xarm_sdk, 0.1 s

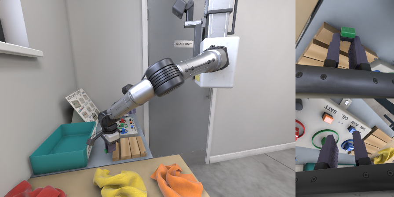R 546 69 971, -23 28 -93, -93 23 29, 29. L 536 429 905, 10 -11 -99, 81 -57 14, 19. Base. Camera 219 973 1292, 21 -95 -22, -98 -22 -1
right.set_servo_cartesian([546.5, 68.5, 971.2, 162.6, 11.8, -107.4])
right.set_gripper_position(259)
left.set_servo_cartesian([535.5, 429.3, 904.9, 171.9, 1.9, 54.9])
left.set_gripper_position(169)
base.move(0.0, 0.0, 0.0)

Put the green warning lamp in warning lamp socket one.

right.set_servo_cartesian([537.1, 87.2, 991.2, 162.8, 27.0, -85.2])
left.set_servo_cartesian([524.2, 368.6, 915.5, 163.6, -2.9, 31.9])
left.set_gripper_position(0)
